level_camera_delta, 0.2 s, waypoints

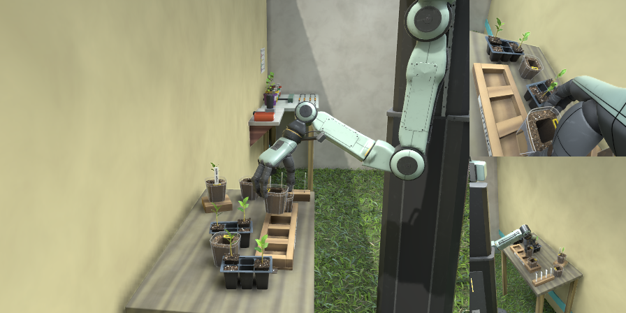R 116 494 1347, -2 100 0, -88 -1 -47, 79, tips 20 8 148, 31 105 150, 8 107 150, -14 51 67. Base. Camera 633, -1 27 96, 100 3 0

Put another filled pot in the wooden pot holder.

R510514499500487499485t500509500i500497500m500494499r500500500 B500500500
